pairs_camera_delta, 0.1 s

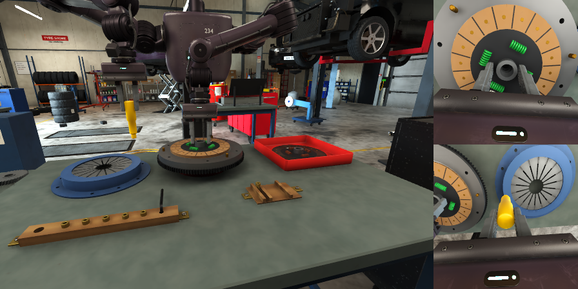R -258 -112 621, 1 96 29, -97 8 -21, 27. L -54 -14 702, 1 100 9, -100 0 3, 42. Base. Camera 1135, -1 -96 -29

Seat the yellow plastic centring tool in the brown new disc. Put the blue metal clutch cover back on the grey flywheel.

R: position x=+0 y=+0 z=+0 grip=-27 | L: position x=+0 y=-10 z=-3 | base forward=+0 left=+0 turn_left=+0.0
